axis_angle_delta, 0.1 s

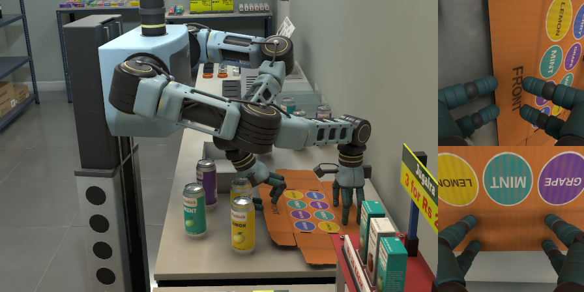R 541 -27 16, 0 0 -100, -22 98 0, 80, tips 18 -48 131, 19 48 131, -19 49 131, -19 -48 131. L 342 -37 22, 44 10 -89, 87 19 45, 23, tips 19 18 109, 19 -21 110, -19 -21 110, -19 18 109. Base. Camera 468 -1331 699, -18 91 -36, 98 18 -3

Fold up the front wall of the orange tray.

right position: 0.0 -0.1 -1.1; rotation: -0.29 -0.96 0.05 0.1; gripper: 8.1; thumb: -0.1 0.1 0.0; index: 0.0 0.3 0.0; middle: 0.0 -0.1 0.0; ring: 0.0 0.1 0.1
left position: 1.0 0.2 3.1; rotation: 0.49 -0.52 0.70 0.2; gripper: 1.9; index: 0.0 0.4 -0.1; middle: 0.0 0.4 -0.1; ring: 0.0 0.0 0.0
base: 0.0 0.0 0.0
